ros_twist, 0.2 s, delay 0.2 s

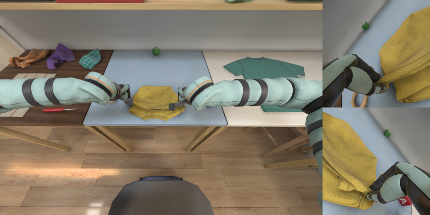R 508 -86 55, 1 0 -100, 100 10 1, 1, tips 11 28 106, 16 41 105, 2 43 106. L 523 151 55, 0 -1 -100, -100 8 0, 0, tips 12 -29 106, 17 -42 105, 2 -41 106. Base. Head 0 40. Camera 230 0 449, 54 0 -84, 0 -100 0

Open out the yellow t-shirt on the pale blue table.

right_twist: {linear: {x: 0.000, y: 0.000, z: 0.000}, angular: {x: 0.00, y: 0.00, z: 0.00}}
right_gripper: {position: 0.030}
right_thumb: {thumb_x: -0.006, thumb_y: -0.101, thumb_z: 0.016}
right_index: {index_x: 0.003, index_y: 0.095, index_z: 0.006}
right_middle: {middle_x: 0.001, middle_y: 0.080, middle_z: 0.009}
left_twist: {linear: {x: 0.000, y: 0.000, z: 0.000}, angular: {x: 0.00, y: 0.00, z: 0.00}}
left_gripper: {position: 0.000}
left_thumb: {thumb_x: 0.000, thumb_y: 0.000, thumb_z: 0.000}
left_index: {index_x: 0.000, index_y: 0.000, index_z: 0.000}
left_middle: {middle_x: 0.000, middle_y: 0.000, middle_z: 0.000}
cmd_vel: {linear: {x: 0.000, y: 0.000}, angular: {z: 0.00}}
head: {pan: 0.00, tilt: 0.00}
